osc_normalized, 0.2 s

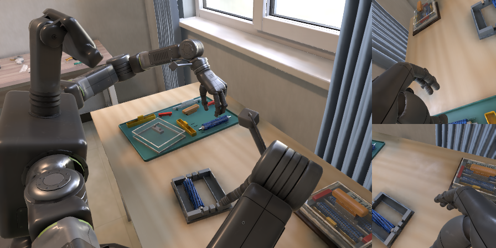R 445 -330 165, -32 54 -78, 95 15 -28, 96, tips 15 -12 123, 21 106 124, 4 106 125, -13 107 122, -28 104 102. L 603 109 103, -1 -1 -100, -28 96 -1, 42, tips 15 -18 125, 24 -75 126, 7 -75 125, -10 -40 66, -21 -39 60. Base. Camera 199 -673 600, 30 79 -53, 91 -41 -9

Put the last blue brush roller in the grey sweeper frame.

[0.000, 0.000, 0.000, 0.000, 0.000, 0.000, -1.00, 0.000, 0.000, 0.000, 0.000, 0.000, 0.000, 0.000, 0.000, 0.000, 0.000, 0.000, 0.000, 0.000, 0.000, 0.000, 0.128, 0.158, -0.123, 0.000, -0.004, -0.156, 0.12, 0.000, 0.000, 0.000, 0.000, 0.000, 0.000, 0.000, 0.000, 0.000, 0.000, 0.000, 0.000, 0.000, 0.000, 0.000, 0.000, 0.000, 0.000]
